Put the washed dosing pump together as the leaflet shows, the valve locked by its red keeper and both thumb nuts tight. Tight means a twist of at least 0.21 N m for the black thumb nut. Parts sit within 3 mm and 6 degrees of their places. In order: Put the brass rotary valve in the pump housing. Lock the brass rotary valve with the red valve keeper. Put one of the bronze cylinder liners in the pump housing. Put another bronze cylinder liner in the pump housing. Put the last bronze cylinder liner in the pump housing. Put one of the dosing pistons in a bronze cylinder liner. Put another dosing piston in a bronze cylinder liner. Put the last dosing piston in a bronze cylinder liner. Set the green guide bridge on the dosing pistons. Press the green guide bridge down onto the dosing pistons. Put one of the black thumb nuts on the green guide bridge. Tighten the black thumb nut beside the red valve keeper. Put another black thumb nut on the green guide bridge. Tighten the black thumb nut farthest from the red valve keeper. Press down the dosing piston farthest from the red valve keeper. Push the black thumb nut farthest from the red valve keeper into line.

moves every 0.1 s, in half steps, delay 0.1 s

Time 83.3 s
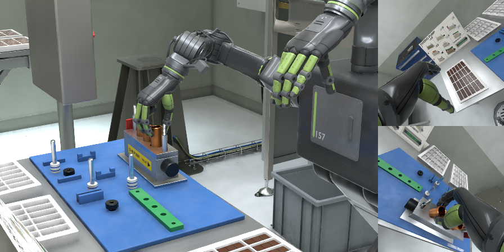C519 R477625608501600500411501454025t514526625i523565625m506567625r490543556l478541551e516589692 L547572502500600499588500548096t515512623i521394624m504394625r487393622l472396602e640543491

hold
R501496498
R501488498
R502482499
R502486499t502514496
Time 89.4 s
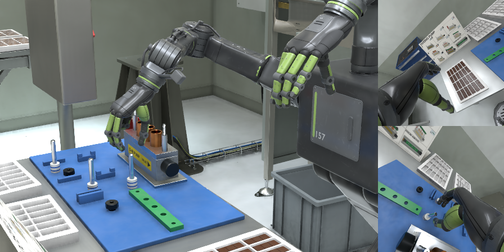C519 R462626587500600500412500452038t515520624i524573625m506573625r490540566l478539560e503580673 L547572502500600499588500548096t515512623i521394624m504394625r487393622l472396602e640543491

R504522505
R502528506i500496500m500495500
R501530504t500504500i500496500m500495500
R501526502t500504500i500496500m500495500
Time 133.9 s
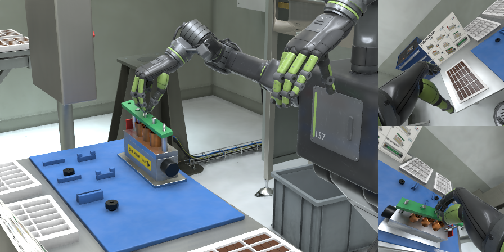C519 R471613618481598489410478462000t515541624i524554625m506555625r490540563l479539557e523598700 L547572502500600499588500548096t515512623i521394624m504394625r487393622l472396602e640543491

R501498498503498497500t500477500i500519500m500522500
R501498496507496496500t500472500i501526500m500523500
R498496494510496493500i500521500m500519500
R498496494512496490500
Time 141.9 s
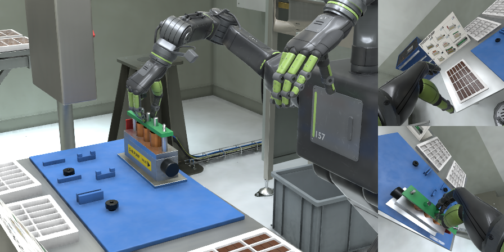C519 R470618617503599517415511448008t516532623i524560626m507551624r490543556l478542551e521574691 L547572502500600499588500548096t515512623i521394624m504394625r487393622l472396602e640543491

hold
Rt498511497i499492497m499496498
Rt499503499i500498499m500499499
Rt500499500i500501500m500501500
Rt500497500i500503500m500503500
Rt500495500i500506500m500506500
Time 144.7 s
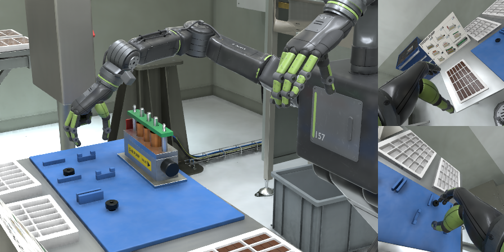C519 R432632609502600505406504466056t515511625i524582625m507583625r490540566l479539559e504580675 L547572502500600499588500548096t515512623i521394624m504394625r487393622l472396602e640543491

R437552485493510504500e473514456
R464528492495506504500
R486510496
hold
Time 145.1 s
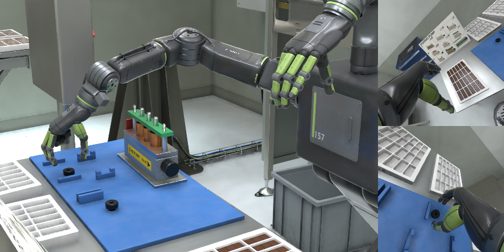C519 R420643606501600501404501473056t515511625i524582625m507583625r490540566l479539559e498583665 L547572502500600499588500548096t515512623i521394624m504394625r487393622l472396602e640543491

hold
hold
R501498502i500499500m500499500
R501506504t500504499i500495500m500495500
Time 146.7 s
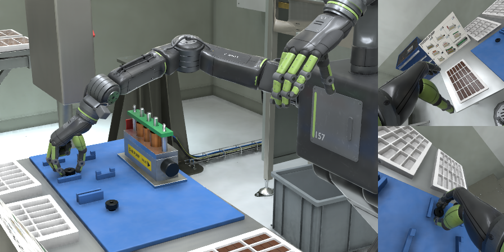C519 R420650608500600500404500473025t515524624i524564626m507565625r490540566l479539559e497588666 L547572502500600499588500548096t515512623i521394624m504394625r487393622l472396602e640543491

Rt501503499i499498499m500499499
Rt501509498i499498499m499498499r500500498l500500499
Rt502515497i499497498m499498498r500500497l500500497
Rt501513497m500496498l501500497
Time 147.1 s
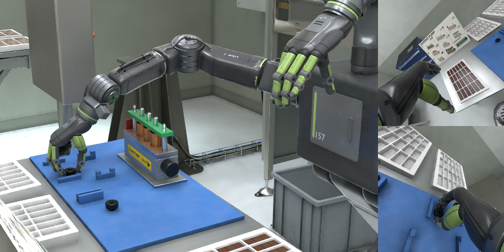C519 R420651608500600500404500473024t515525624i524562626m506564625r490540565l479539559e497588666 L547572502500600499588500548096t515512623i521394624m504394625r487393622l472396602e640543491

Ri499493498m500495498r500500497
R502494499r500500497l501501498
R502476501l500500498
R508452506t501511498r500500497l500500498
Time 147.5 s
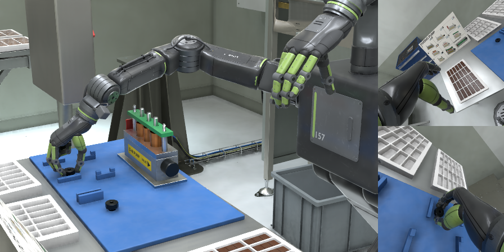C519 R420650608500600501404501473022t515526624i524562625m506564625r490540561l479540556e497588666 L547572502500600499588500548096t515512623i521394624m504394625r487393622l472396602e640543491

R534436524499496502500l500500498
R558426544501492502500i499494498r500501497l500501498
R570424555500490500500
R572426554499490498500r500501498l500501498e549500569
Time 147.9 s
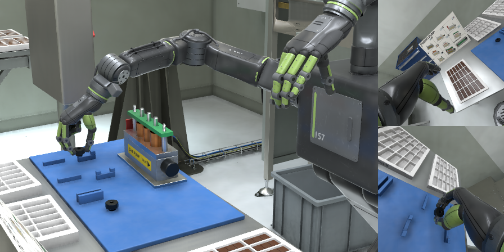C519 R428636614499600500405499469022t515526624i524562625m506564625r490540559l479540553e502586675 L547572502500600499588500548096t515512623i521394624m504394625r487393622l472396602e640543491

R572428554499490498500e550508565
R574428554502488499500e551514560
R574430556502488499500r500501499l500501499
R574430556501490498500
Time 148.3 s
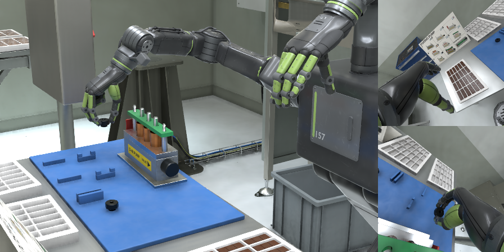C519 R443621626499600500408499461022t515526624i524562625m506564625r490541557l478541552e514588690 L547572502500600499588500548096t515512623i521394624m504394625r487393622l472396602e640543491

R577436557501490498500
R576446555501488498500r499501499
R552476537
R523504516
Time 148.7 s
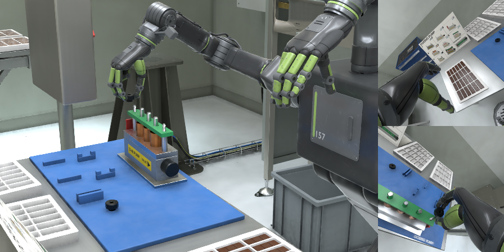C519 R459609638499600499411499455022t515526624i524562625m506564625r490542556l478542551e523595699 L547572502500600499588500548096t515512623i521394624m504394625r487393622l472396602e640543490

R507510502499498498500
R501504498
hold
R502498499502500499500
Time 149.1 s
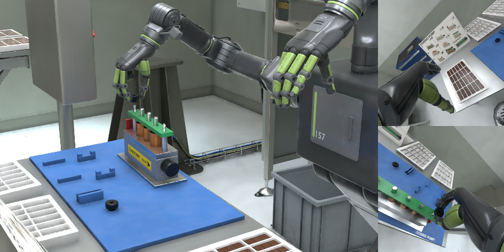C519 R460611639500600499411499454022t515526624i524562625m506564625r490542556l478542551e525598701 L547572502500600499588500548096t515512623i521394624m504394625r487393622l472396602e640543490

hold
hold
R501498498
R501502496
R501506496501500498500
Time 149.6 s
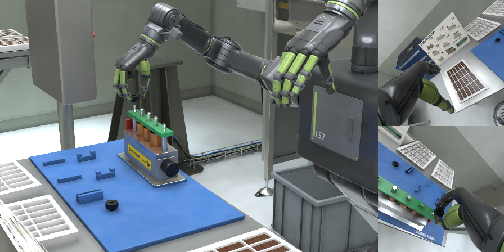C519 R461611639500600500411500454022t515526624i524562625m506564625r490542556l478542551e525598701 L547572502500600499588500548096t515512623i521394624m504394625r487393622l472396602e640543490

R501508498
R501508498499500498500
R501508498
R501508498
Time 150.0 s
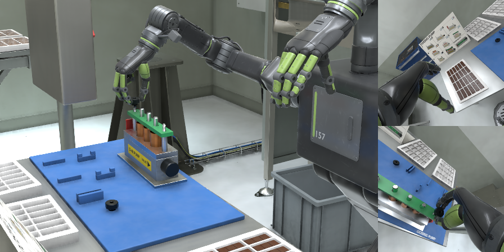C519 R461613638502600500411501454022t515526624i524562625m506564625r490542556l478542551e525598701 L547572502500600499588500548096t515512623i521394624m504394625r487393622l472396602e640543490

R501508498
R502508499
R502508499
R501506498
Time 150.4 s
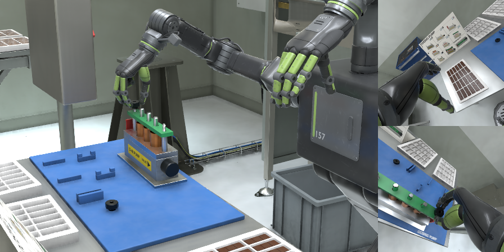C519 R461615638502600500411501454022t515526624i524562625m506564625r490542556l478542551e525599701 L547572502500600499588500548096t515512623i521394624m504394625r487393622l472396602e640543490

R501506498
R501506498
R502504499
R502498499
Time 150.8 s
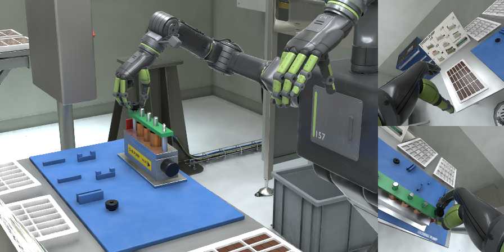C519 R461617638501600500411501454022t514526624i524562625m506564625r490542556l478542551e525600701 L547572502500600499588500548096t515512623i521394624m504394625r487393622l472396602e640543490

hold
R501498498
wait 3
Rt500506499i500497499m500497499
Rt501500500i500500501m500499500
Rt500498500i500502500m500502500
Rt500496500i500504500m500504500
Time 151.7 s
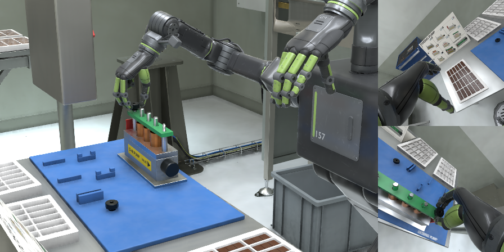C519 R461616638502600500411501454024t514525624i524563626m506565625r490542556l478542551e525600701 L547572502500600499588500548096t515512623i521394624m504394625r487393622l472396602e640543490

Rt500490500i500514499m500511500r500499502l500499501
Rt500489500i500515500m500513500r501497503l501498505
Rt501493500m500509500r500498506l500499503
Rt501498500i500504500m500504500r500499504l501498506
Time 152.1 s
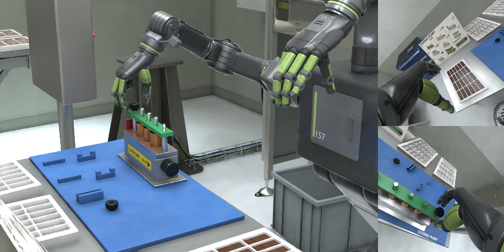C519 R461617638502600500411501454046t514515624i524576625m506576625r490540558l478540553e525600701 L547572502500600499588500548096t515512623i521394624m504394625r487393622l472396602e640543490

Rr500500503
Rt500501500r500500502l501499504
Rr500500502
Rr500500502l500500502
R499498498r500500502
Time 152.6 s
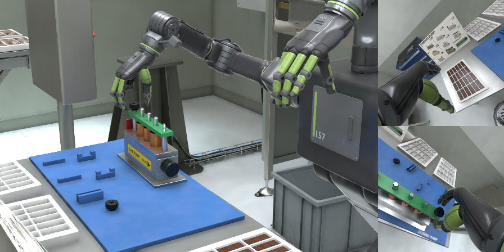C519 R461617638502600500411501454048t515515624i524578625m506578625r490540563l479539559e525600701 L547572502500600499588500548096t515512623i521394624m504394625r487393622l472396602e640543490

R493498496501500502500r500500502
R490498493r500500502
R490498493501500502500
R489498491501500502500
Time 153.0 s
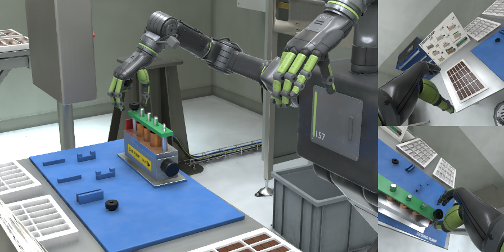C519 R459617638501600500411501454048t515515624i524578625m506578625r490540566l478539560e525599701 L547572502500600499588500548096t515512623i521394624m504394625r487393622l472396602e640543490

R492498486
R495498483
R497498482t501505500
R497498484t502507500
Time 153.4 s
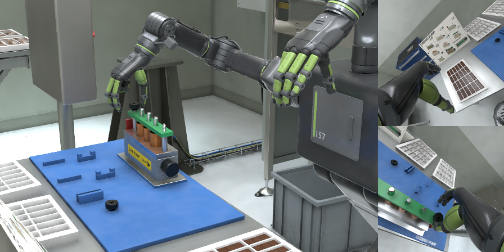C519 R457617635500600500411500454054t513510624i524578625m506578625r490540566l478539560e523597700 L547572503500600499588500548096t515512623i521394624m504394625r487393622l472396602e640543491

R496498485t502509500
R491498484t502510499
R490498486t501511499
R488498489t500512499
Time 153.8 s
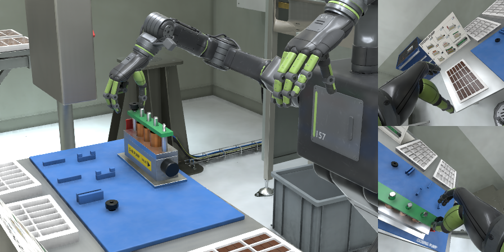C519 R457616633500600500411500454053t517511625i524578625m506578625r490540566l478539560e522596698 L547572502500600499588500548096t515512623i521394624m504394625r487393622l472396602e640543491

R485500492t498511499
R484500494t497509499
R487498498t496506499
R488498501t495502500
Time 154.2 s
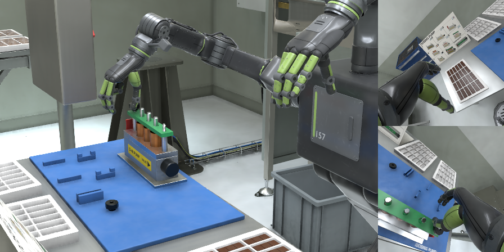C519 R453616631500600500411500454042t517522624i524578625m506578625r490540566l478539560e520594697 L547572502500600499588500548096t515512623i521394624m504394625r487393622l472396602e640543491

R490498501t497499500
R490498503t497496501
R491498505t499495501
R493498506t501494501
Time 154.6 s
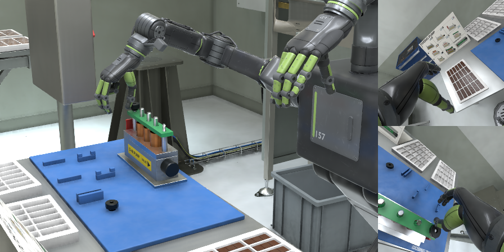C519 R451617632500600500411500454042t514521624i524578625m506578625r490540566l478539560e519593696 L547572502500600499588500548096t515512623i521394624m504394625r487393622l472396602e640543490

R496500507t501494500
R497500511t500493500
R499500513t499493500
R502500516t497492500
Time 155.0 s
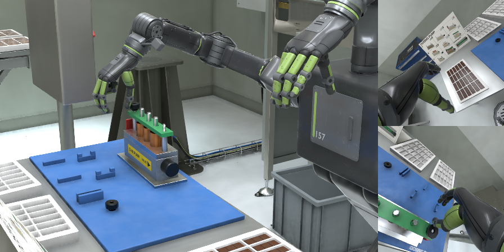C519 R449617633500600500411500454044t517520624i524578625m506578625r490540566l478539560e519593696 L547572502500600499588500548096t515512623i521394624m504394625r487393622l472396602e640543490

R505500517t496491500
R509500516t496489501
R513500515t496488501
R517500514t497486501
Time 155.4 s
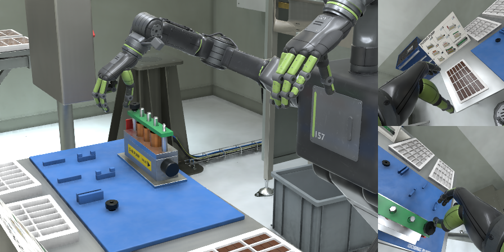C519 R449617636500600500411500454041t515522624i524578625m506578625r490540566l478539560e520594697 L547572502500600499588500548096t515512623i521394624m504394625r487393622l472396602e640543490

R519500509t499484501
R520500505t502484501
R520498503t504487500
R518498499t507492500
